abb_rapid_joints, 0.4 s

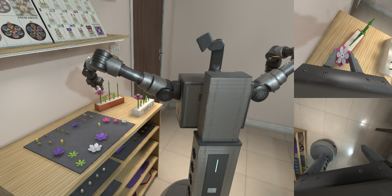R joints -5 128 3 117 -68 31 127, 361 -520 184, 0 0 -100, 0 -100 0, 110. L joints 19 120 -44 90 -26 36 -90, 399 714 175, 57 -13 -81, -22 -97 0, 38. Torso joints 601. Base. Camera -932 370 654, 92 -1 -38, -1 -100 1
T_ROB_R: MoveAbsJ [-5.0,127.7,3.4,117.5,-68.2,31.5,126.5], vmax, fine, tool0;
T_ROB_R: g_MoveTo 110.0;
T_ROB_L: MoveAbsJ [18.9,120.3,-43.8,90.1,-25.9,36.4,-90.2], vmax, fine, tool0;
T_ROB_L: g_MoveTo 38.1;
Set_torso [601.0];
Set_base [0.0,0.0,0.0];

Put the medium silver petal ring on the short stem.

T_ROB_L: MoveAbsJ [19.3,119.7,-44.4,90.3,-25.5,35.8,-90.4], vmax, fine, tool0;
T_ROB_L: g_MoveTo 36.2;
